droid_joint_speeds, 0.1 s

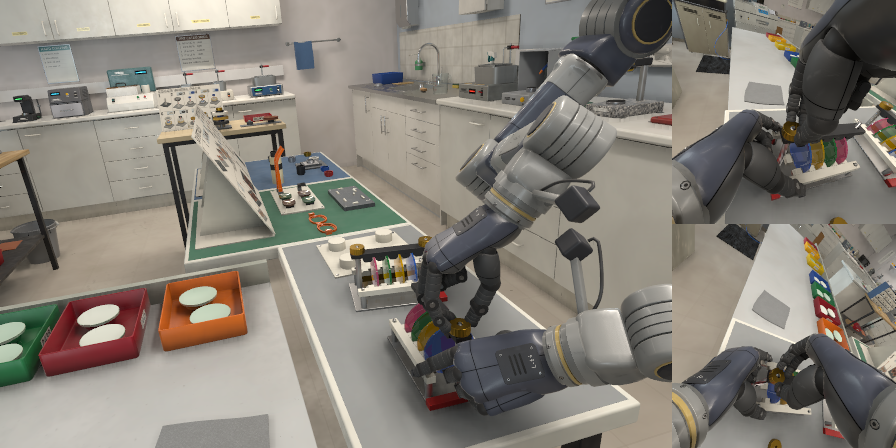R joints 6 44 -67 94 5 -104 77, 474 -4 961, 0 0 -100, 95 -31 0, 12, tips 12 33 123, 22 64 125, 5 57 122, -10 43 56, -22 42 51. L joints 70 15 -93 93 44 -38 27, 476 -4 897, 1 -76 -65, -100 0 -1, 61, tips 15 4 125, 16 -98 126, 6 -45 63, -11 -43 56, -22 -42 51. Torso joints 658. Base. Camera 712 428 1274, -21 -91 -35, -97 25 -8

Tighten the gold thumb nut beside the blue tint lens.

[-0.03, 0.01, 0.03, -0.03, 0.00, -0.04, 0.05, 1.00, 0.000, 0.000, 0.000, 0.000, 0.000, 0.000, 0.000, 0.000, 0.000, 0.000, 0.000, 0.000, 0.000, 0.000, 0.000, -0.02, 0.00, 0.01, 0.00, -0.01, 0.00, 0.01, 0.52, 0.000, 0.000, 0.000, 0.000, 0.000, 0.000, 0.000, 0.000, 0.000, 0.000, 0.000, 0.000, 0.000, 0.000, 0.000, 0.000, 0.000, 0.000, 0.00]
